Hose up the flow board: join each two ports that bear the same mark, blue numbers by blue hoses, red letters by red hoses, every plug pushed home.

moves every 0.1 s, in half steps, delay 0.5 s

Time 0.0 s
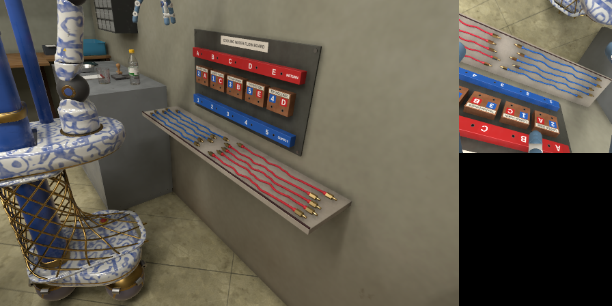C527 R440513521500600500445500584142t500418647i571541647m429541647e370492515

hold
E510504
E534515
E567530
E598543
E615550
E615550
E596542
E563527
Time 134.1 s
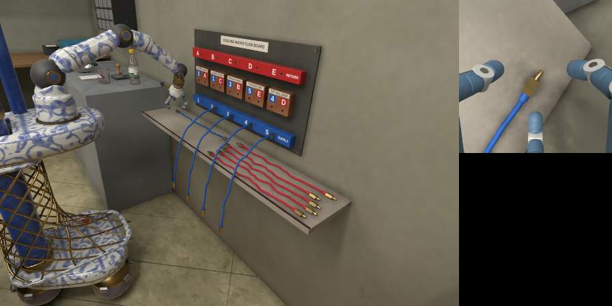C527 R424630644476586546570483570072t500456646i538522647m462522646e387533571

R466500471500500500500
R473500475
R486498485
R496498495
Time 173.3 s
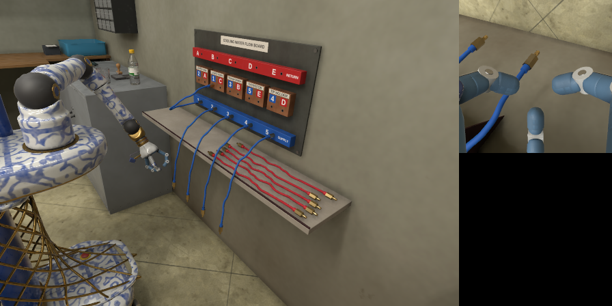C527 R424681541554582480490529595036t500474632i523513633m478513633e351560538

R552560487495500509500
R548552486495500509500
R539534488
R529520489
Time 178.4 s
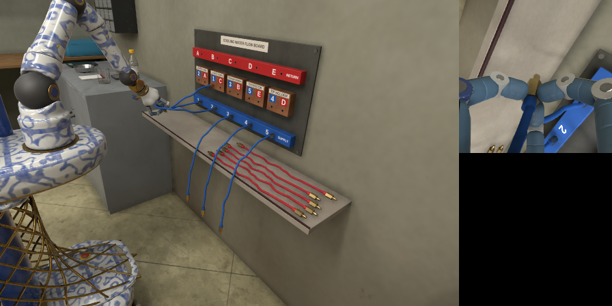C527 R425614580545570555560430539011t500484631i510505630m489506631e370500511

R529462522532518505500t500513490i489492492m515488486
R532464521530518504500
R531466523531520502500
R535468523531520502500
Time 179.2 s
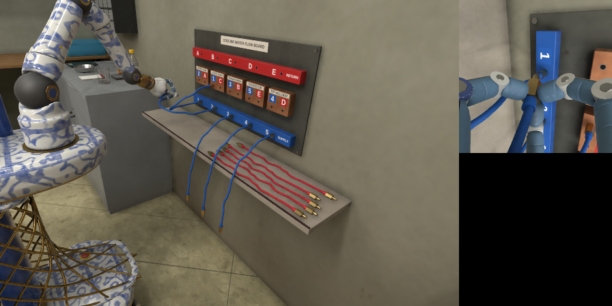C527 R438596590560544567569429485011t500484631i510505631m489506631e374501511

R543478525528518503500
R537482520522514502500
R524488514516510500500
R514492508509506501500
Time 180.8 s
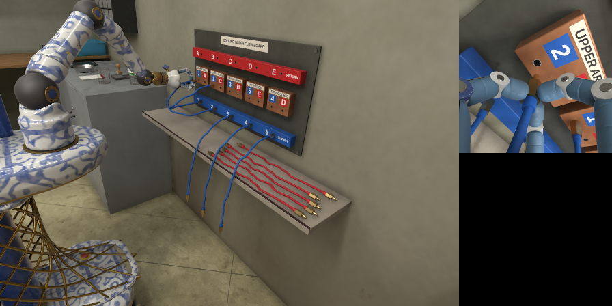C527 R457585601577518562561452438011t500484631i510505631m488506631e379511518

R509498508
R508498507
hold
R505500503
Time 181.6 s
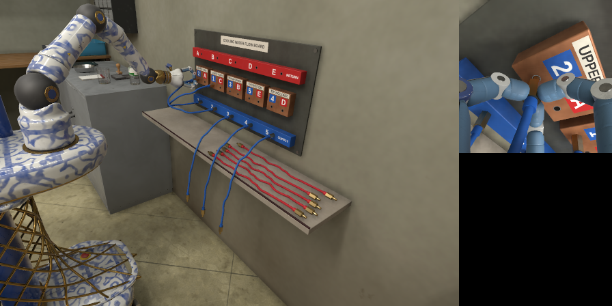C527 R460584606578518560560451437011t500485631i510505631m488506631e380514520

R518500513
R518500513
R522502518
R524502519t500522482i474485470m528484469
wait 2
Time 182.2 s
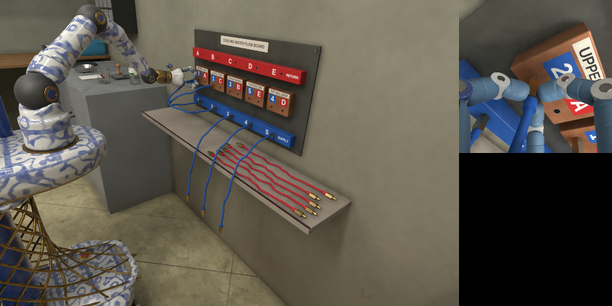C527 R461584607578518560560451437011t500485631i510505631m488506631e381515521

R513502510
R507500504
R502500501
R498500499
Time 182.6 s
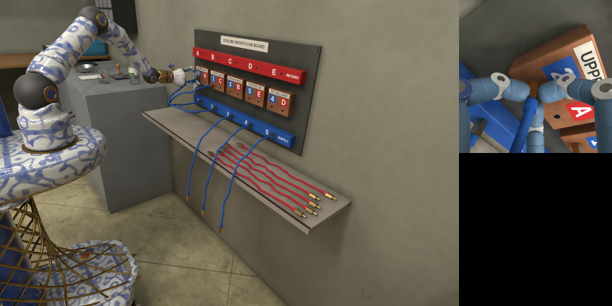C527 R463584608578518560560451437011t500485630i510506630m488507631e382516521

R498500496
hold
hold
Rt500517487i478488479m523487477
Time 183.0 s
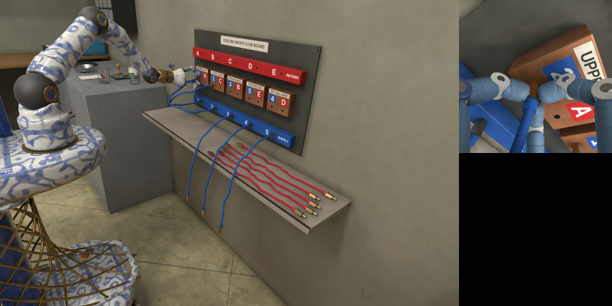C527 R463584608578518560560451437011t500485630i510506630m488507631e381516521

R498500499502500501500t500506496i491495494m509495494
R497500498t500499500i500500501m500500501
R496498495500500500500t500499500i501501500m499500500
R487488490498500499500t500498499i502501499m499500499
R481478482497500498500t500498499i502501499m499500499
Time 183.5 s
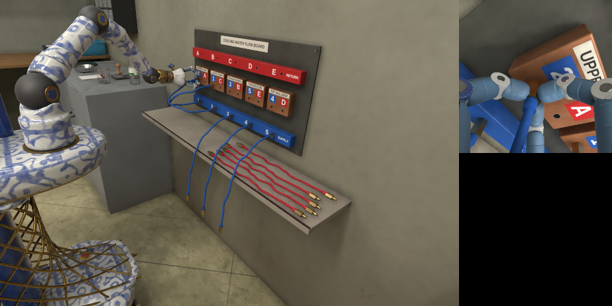C527 R462584608578518560560451437011t500485631i510505630m488506631e381515521

R470474468486500496500t500495500i506504501m496503499
R464480458474502496500t500492501i510506502m491505500
R463484453467502497500t500494502i509506502m492505501
R462488450464502495500i507504501
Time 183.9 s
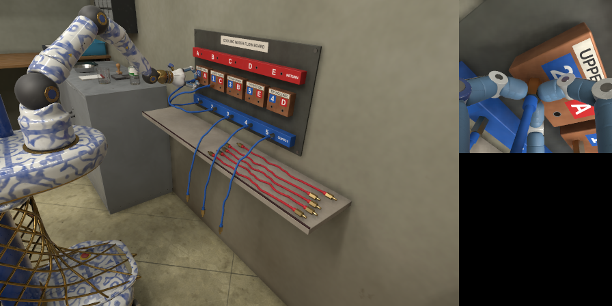C527 R461583607578518560560451437015t500482631i511506631m486508633e380514520

R463492448464502495500
R466496447463500497500
R471500446462498498500
R476502446462496498500
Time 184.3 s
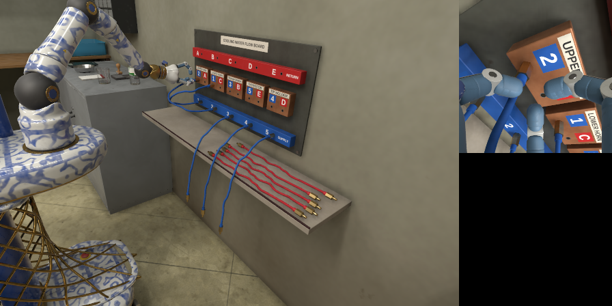C527 R454579598578525557559440446031t500475632i519511632m479511632e374505514

R479506446462494498500
R483510446462492498500
R487512444463492499500
R489514445463492499500
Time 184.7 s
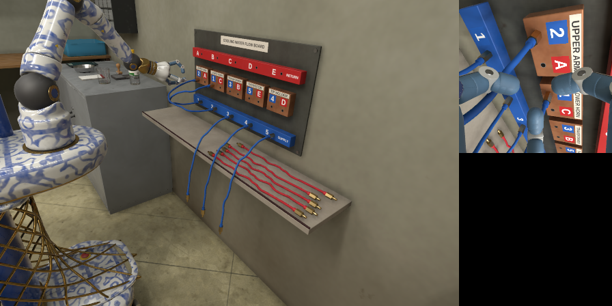C527 R447578588579535550556426462035t500474633i522513632m478513633e368499509

R489514445462490501500
R489516445464490502500e488486477
R489516445464490502500
R489516445463490499500
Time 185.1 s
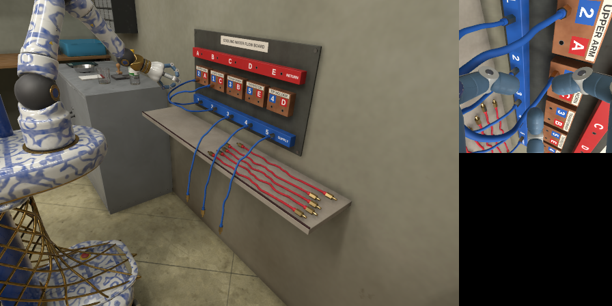C527 R442580574577548542556418491036t500474633i522513632m478513633e363492499

R490518446463490499500
R491522448464490502500
R491526448464488502500
R493530449464486502500
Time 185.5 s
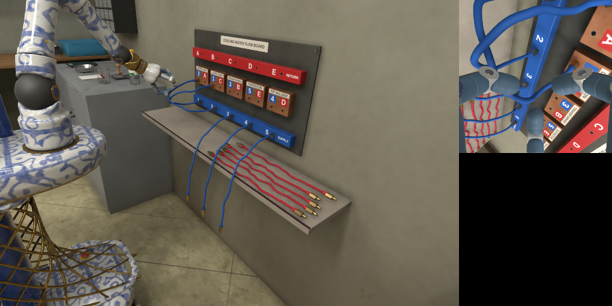C527 R440583563574557535556418515036t500474633i522513632m478513633e361489495

R493534452465486500500
R494540455465486500500
R496548456464486502500
R498554460466484503500
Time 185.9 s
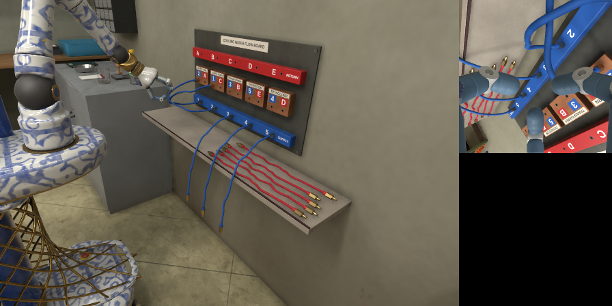C527 R437588550571566523553428544036t500474633i522513632m478513633e361486490

R501562463467484504500
R503572467467482504500
R506584471468480507500
R507592476470480508500
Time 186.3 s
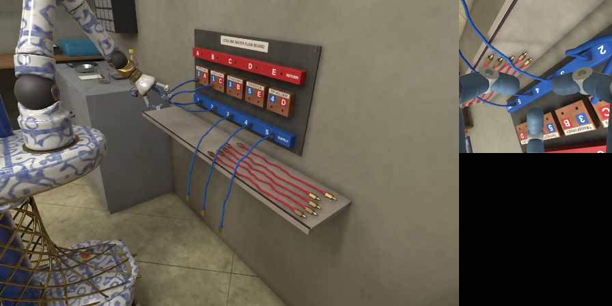C527 R436597539569571512547443567036t500474633i522513632m478513633e362487492

R510598478472480509500
R512602479472478509500
R512604479472476509500
R511604481472478509500
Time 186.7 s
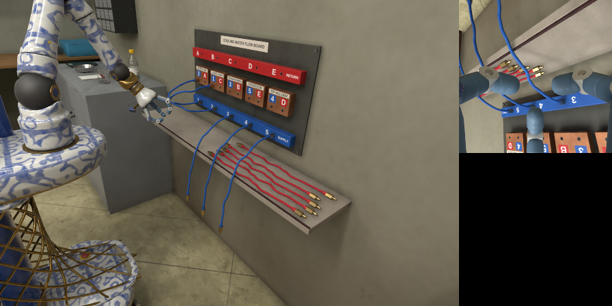C527 R437613531566575504537463585036t500474633i522513632m478513633e364495504

R510604483472478509500
R512602484472478509500
R512602484473478510500
R511602481473476510500
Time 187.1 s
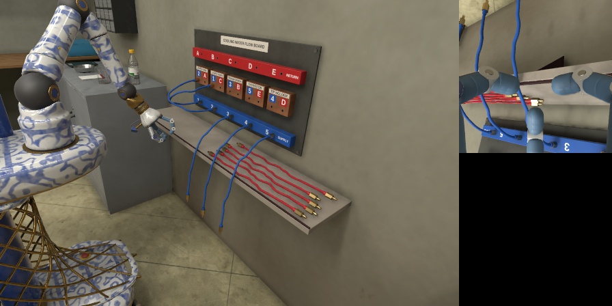C527 R439633527562579497526483595036t500474633i522513632m478513633e368506517

R510598483474478508500
R508590486475480506500
R506568490481484505500
R504542493489490503500
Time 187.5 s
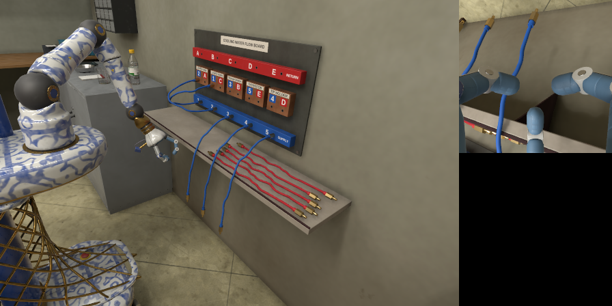C527 R441657523557581489510506599036t500474633i522513632m478513633e374527529

R502520497496496502500
hold
hold
R502498501500500500500
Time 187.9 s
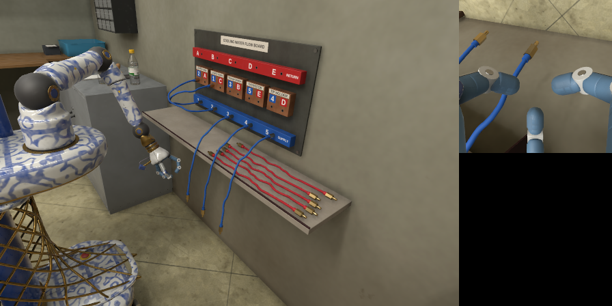C527 R443679518555582482492527596036t500474633i522513632m478513633e372555538

hold
hold
R509514496499500502500
R523528493497500505500
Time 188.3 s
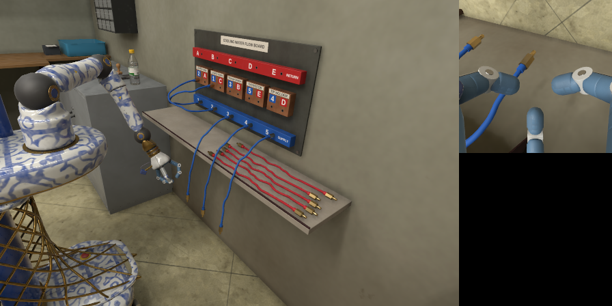C527 R444682518554582481490528595036t500474633i522513632m478513633e372558538

R539544488494500506500
R550556486493500508500
R553556485493500508500
R551550484494500506500e528572484
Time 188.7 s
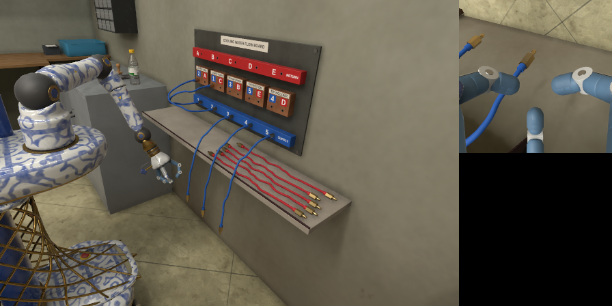C527 R444682518554582481490529595036t500474633i522513632m478513633e371558538

R540534487498498503500e530546485
R529520489e525522489
R516508493e517506494
R504502498500500500500e510498499
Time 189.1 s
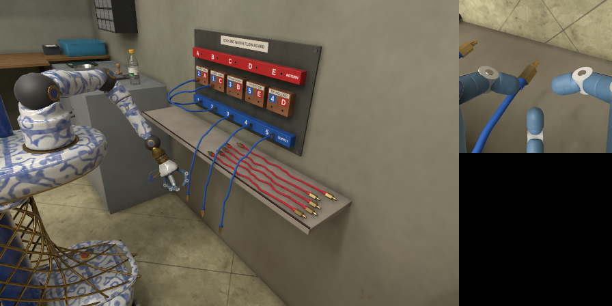C527 R455694514549584476489533594036t500474633i522513632m478513633e375576537

hold
hold
Rt500504500i498499500m503499500
R500498500500502500500t500506500i496498500m504498500
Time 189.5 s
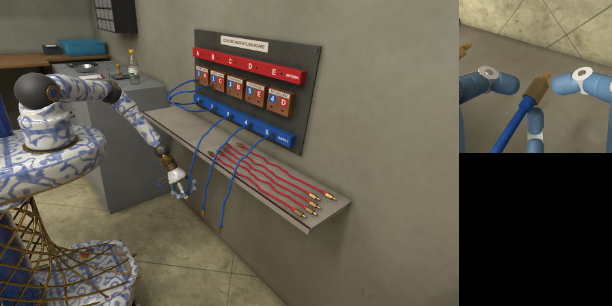C527 R461700511548584475488534593036t500474633i522513632m478513633e379583534

Rm504498500
R500500500t500504500i496498500m504497500
Rt500503500i496498500m504497500
Ri496498500m504497500
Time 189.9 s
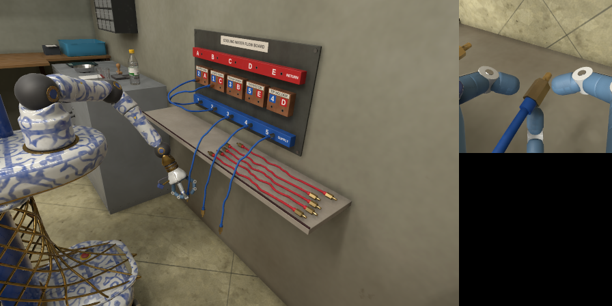C527 R461700512548584475488534593035t500474633i522513632m478513633e381583534

Rt500503500i496497500m505498500
Rt500504500i496497500m505498500
Rt500504500i496497500m505498500
Rt500502498i496498497m504497497
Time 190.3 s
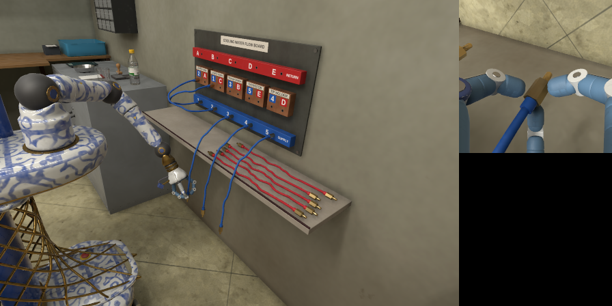C527 R461699511547584475489534593025t500481633i518511632m482510633e380583534

Rt500507494i490495492m510493491
R497490498504502500500t500512490i484491486m516489484
R490474494509504501500t500513490i484491486m516489485
R481450489513510501500t500512491i485492488m515490487
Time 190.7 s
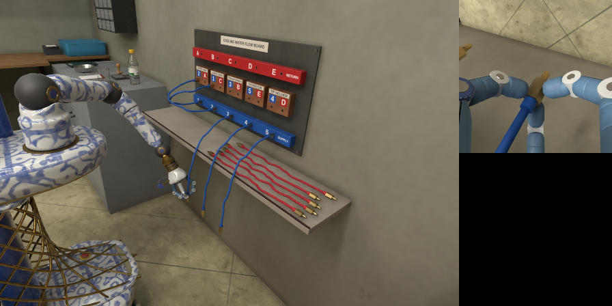C527 R461699511547584475489534593016t500484633i514508633m487508633e380583534

R474424489519514504500t500512492i486492490
R472406493525516505500
R475398499530518504500
R480396507532518505500
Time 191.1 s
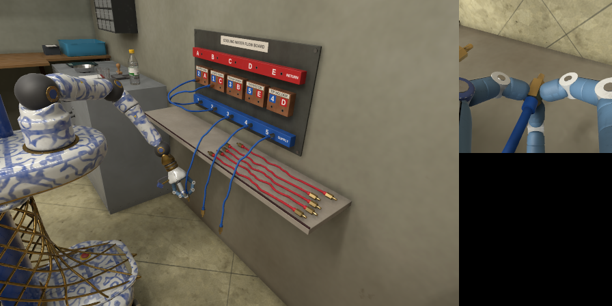C527 R460698511547585477490532594012t500485631i512507630m489507631e382581534

R483400509531520507500
R485404510531520507500
R487404511532520505500e519404405
R491410511534520506500
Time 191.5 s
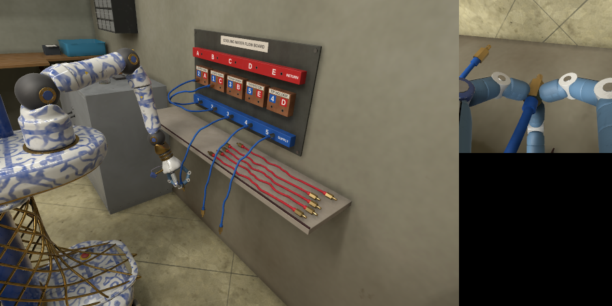C527 R455681511544589486499516599011t500485631i511507630m489507631e405549525

R497418512534520506500
R503426515532520505500
R507432516532520505500
R513440517534518506500
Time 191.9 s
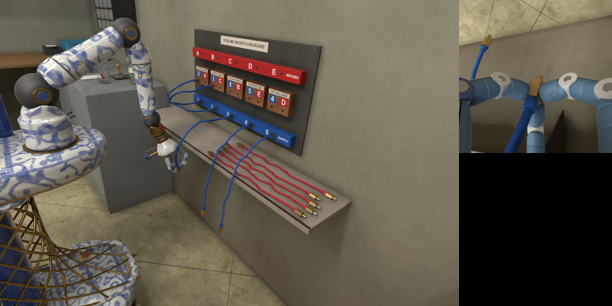C527 R450656514540592504515489598011t500485631i511507630m489507631e415518501

R516446516534518506500m514489488
R519450518534520506500
R521454519534520506500
R524458519532518505500
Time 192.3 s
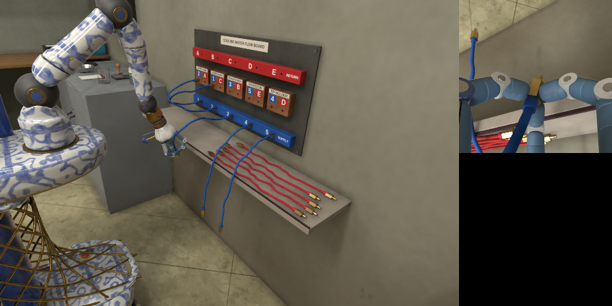C527 R451639518539590520530467589011t500485631i511507630m489507631e415505482

R526460520532518505500e521512424
R527462521534518506500e524520424
R528462519535518504500e523522430
R527462521533520503500e521526436
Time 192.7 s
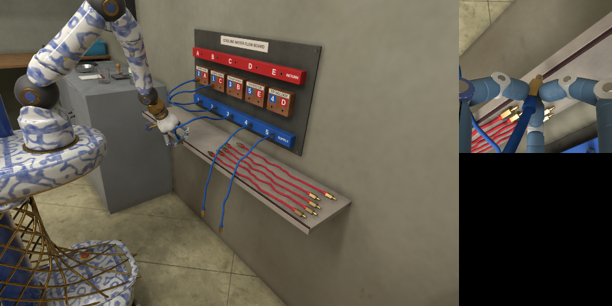C527 R454629522539585534543450575011t500485631i511506630m489506631e417501470

R527462521533520503500e522530439
R527462521533518503500
R527462521533518503500
R527462521533518503500
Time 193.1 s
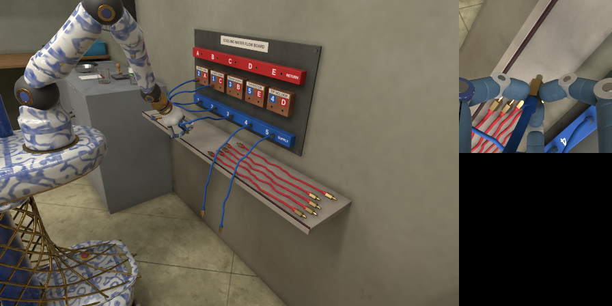C527 R460619527542577548554436555011t500485631i511506630m489506631e420503455

R525462521533520503500
R526462522533520503500
R528464523533518503500
R531466523533518503500t500512491i487491490m514488488
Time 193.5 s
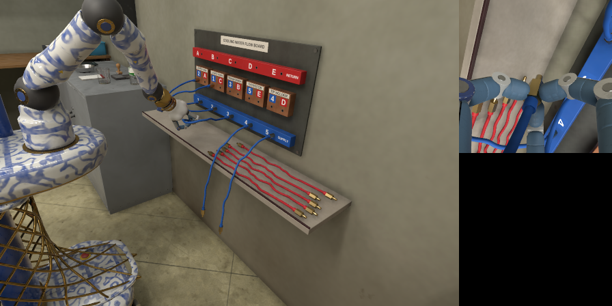C527 R467609533549564559564427525011t500485631i511506630m489506631e425510440

R532466524533518503500
R534468525533518503500e526562483
R539468525533520503500e528564491
R540470526533520503500
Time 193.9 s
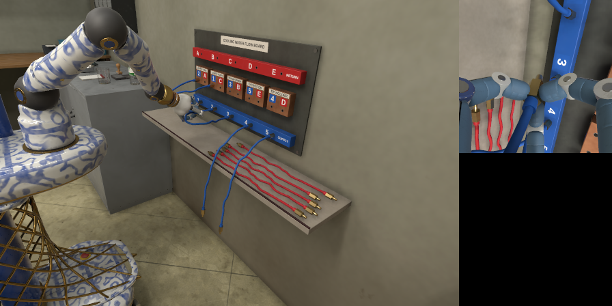C527 R473601537556552565567426501011t500485631i511506630m489506631e428516435

R541472529533518503500
R544476528531518502500
R544478528530518501500
R538482522524514503500
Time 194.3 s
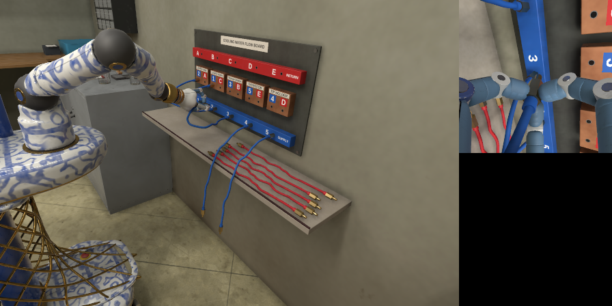C527 R482592543565536567568433469011t500485631i511506631m489506631e435530430

R526488515518510501500
R514492508510506499500
R505498503
hold
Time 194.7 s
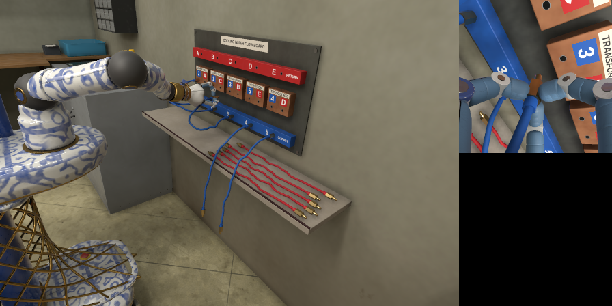C527 R492586549574522564563445445011t500485631i511506631m489506631e440542433

Rt500513490i488492490
hold
R507494504499500502500t500520483i479487480m522484477e500500500
R516488509495498504500t500523480i476485474m525482471
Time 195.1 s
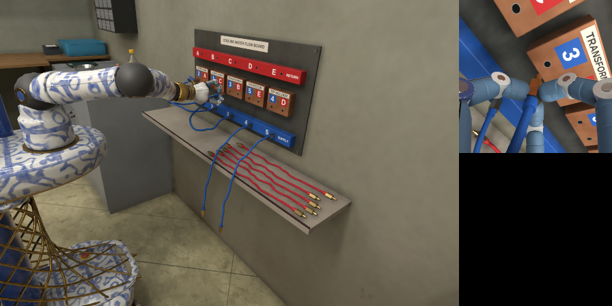C527 R496585551577517561561451438011t500485631i511506631m489506631e442547436

R518486513494498506500t500523479i475485473m526482470
R518488513497500505500
R516494512
R513498510
R510498506
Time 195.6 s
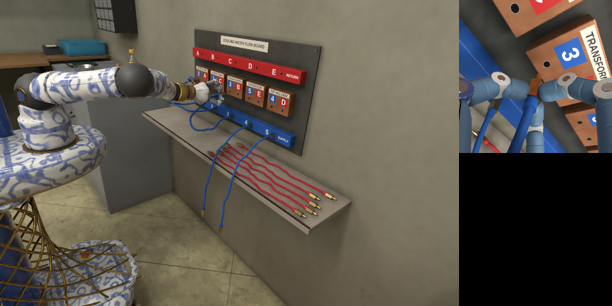C527 R497584552577519561561451438011t500485631i511506631m489506631e442546436

R509500505
R506500506
hold
R503500502
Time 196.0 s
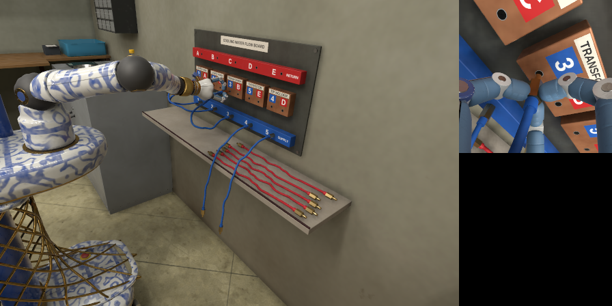C527 R500582554576522561563451439011t500485631i511506631m489506631e442543439

hold
hold
R506500506
R513500510
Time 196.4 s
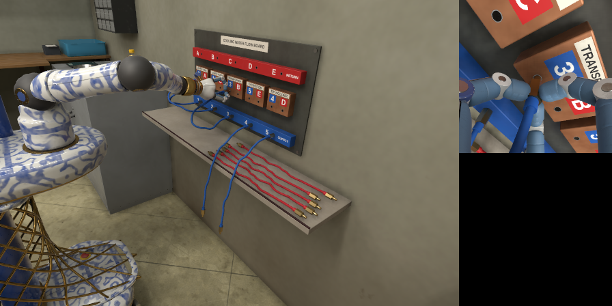C527 R502582555576522561563451439011t500486631i511506631m489506631e442543440

R518500513
R517500515
R520502517
R524502519t500521482i474485471m528484468
R522502518
R518500513
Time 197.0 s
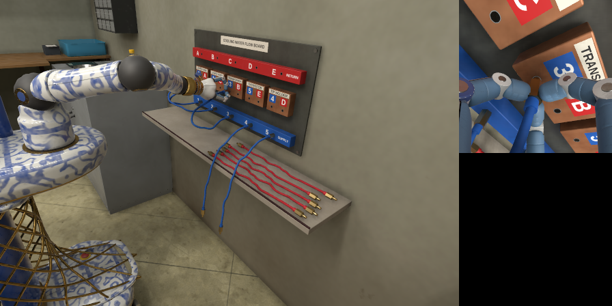C527 R503582556576522561563452439011t500486631i511506631m489506631e442543442

R514500511
R509500505
R503500502
R498500499
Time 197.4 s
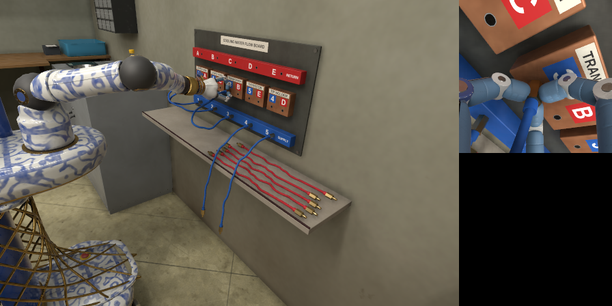C527 R504582558576522561563452439011t500485630i511506629m488506631e442544443

R497500498
hold
hold
hold
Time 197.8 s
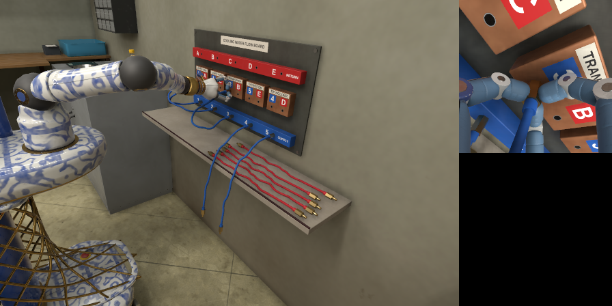C527 R504582557576522561563451439011t500485630i511506629m488506631e442543443

Rt500521484i475486473m527485470
Rt500511493i486492489m516491488
Rt500499500i499500500m501500500
R497500498i501500500m499500500
R496496495t500498500i501501500m499500500
R489486491t500498499i502501499m499500499e496492484
R481476482497496501500t500497499i503502500m499501499e491480476
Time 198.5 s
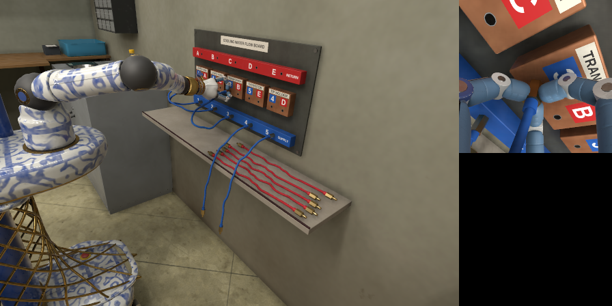C527 R504582557576522561563451439011t500485631i511506630m488506631e442543443

R473474468491488499500t500491500i509505501m493505498
R468480460488478497500t500492501i509505502m492506500
R466486455485470498500t500495501
R466488452482468499500t500499501i504502502
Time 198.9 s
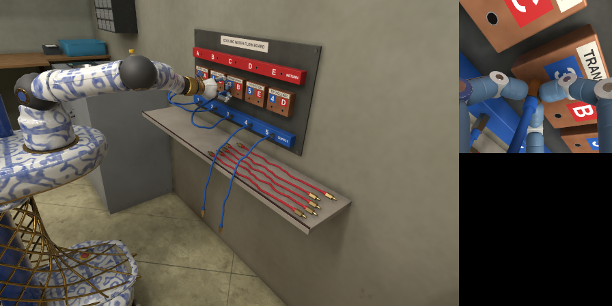C527 R503582557576522561563451439015t500482631i511507630m486507633e442543441

R467492450479468499500
R468494448478468498500i501501501
R468498444479468497500i501501500
R469502438480468495500
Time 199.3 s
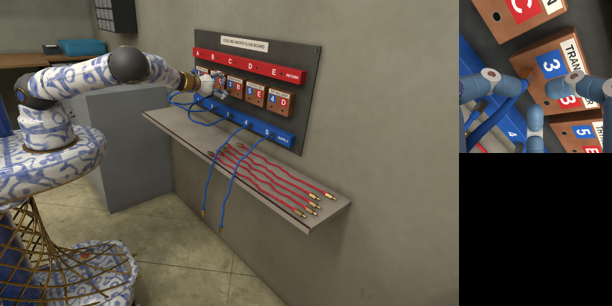C527 R497577550569526568569447450032t500474632i519511631m479511632e436533430

R472508430478468494500
R473512424476470493500
R473518419476470493500
R473522417476470490500
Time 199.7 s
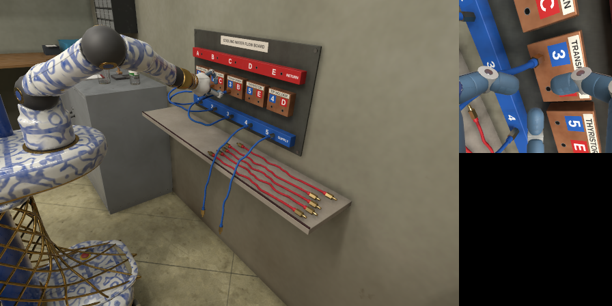C527 R489576539552536577576439476035t500474632i522512633m478513632e426521420

R476522414476472490500
R476524414476472490500
R477532417476472490500
R479542418476472490500
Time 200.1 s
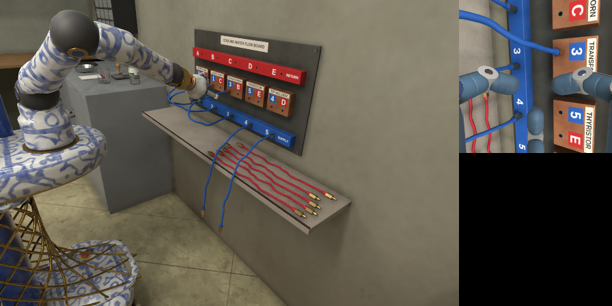C527 R482578524537546581574433504036t500474632i523513632m477513632e416516410

R482556420477472489500
R485568426477472489500
R491582437478476490500
R497590447483480490500
